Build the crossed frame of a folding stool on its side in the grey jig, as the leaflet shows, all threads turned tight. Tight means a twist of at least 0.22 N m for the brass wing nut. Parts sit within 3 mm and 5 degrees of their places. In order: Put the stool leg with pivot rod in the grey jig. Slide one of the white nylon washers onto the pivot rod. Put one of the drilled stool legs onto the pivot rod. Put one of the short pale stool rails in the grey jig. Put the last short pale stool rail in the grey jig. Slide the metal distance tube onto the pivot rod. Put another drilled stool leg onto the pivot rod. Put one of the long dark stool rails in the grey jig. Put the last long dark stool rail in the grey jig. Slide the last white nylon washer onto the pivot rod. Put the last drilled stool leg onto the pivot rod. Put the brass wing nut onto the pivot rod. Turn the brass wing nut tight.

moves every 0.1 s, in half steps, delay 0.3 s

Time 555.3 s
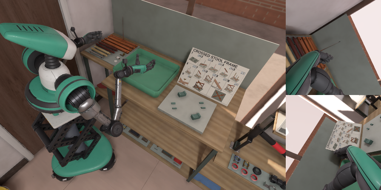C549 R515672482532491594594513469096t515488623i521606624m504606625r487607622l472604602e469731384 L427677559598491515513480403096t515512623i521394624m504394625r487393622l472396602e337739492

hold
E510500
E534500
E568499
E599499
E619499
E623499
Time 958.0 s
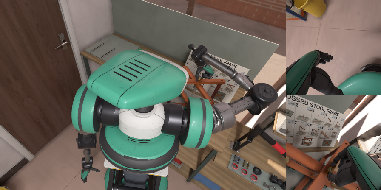C549 R596672438491600498596509526009t514529624i515563625m506544574r491541566l478539559e630628366 L424846352547588500585455529096t515512623i521394624m504394625r487393622l472396602e440710354

R500500500499520498500t503502500e491486511
R500500500498508501500i499499500
hold
R502500499500500500500
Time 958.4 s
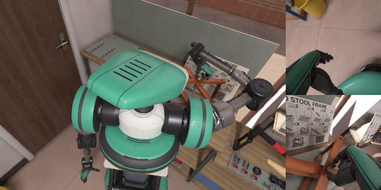C549 R596672438491600500600509505009t515530625i515563625m506544574r491541566l478539559e627626370 L424846352547588500585455529096t515512623i521394624m504394625r487393622l472396602e440710354

Rt502502499
R501498502500496500500t501500499i499501499
R502492503502482499500e504486488
R501484504502464499500i499502500e509484474
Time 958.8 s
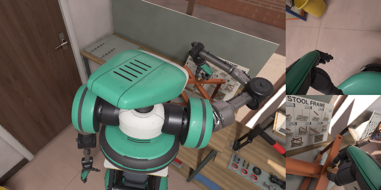C549 R596672438491600499600509501008t516530625i515563626m506544574r491541566l478539559e627625371 L424846352547588500585455529096t515512623i521394624m504394625r487393622l472396602e440710354

R499476503502438499500t501500500e518494459
R499474503500416500500i500501501e524508443
R498478501500398500500e527524430
R497484502502388499500t499499500
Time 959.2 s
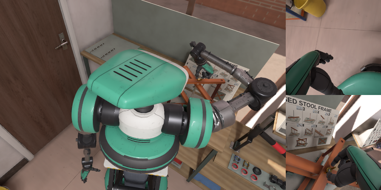C549 R597671438492600499599508515009t516529624i515563625m506544575r491541566l478539559e628623368 L424846352547588500585455529096t515512623i521394624m504394625r487393622l472396602e440710354

R497492502502382499500
R497496499503380501500
R497498499503382501500
R497498499503384501500
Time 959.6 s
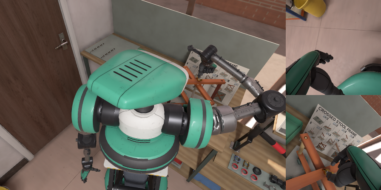C549 R596666439496600492557509582010t516529624i515564626m506544574r491541566l478539559e633627355 L424846352547588500585455529096t515512623i521394624m504394625r487393622l472396602e440710354

R496500498501386502500
R496500498501386502500
R496500498500384500500e495488535
R496500498500380500500
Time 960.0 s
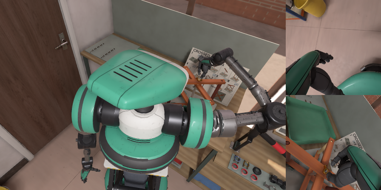C549 R595666438503600491484509598011t515529624i515564626m506544574r491541566l478539559e635632345 L424846352547588500585455529096t515512623i521394624m504394625r487393622l472396602e440710354

R498500497500382500500
R498502497500386500500e479484572
R498500497500396500500
R498498497500410500500
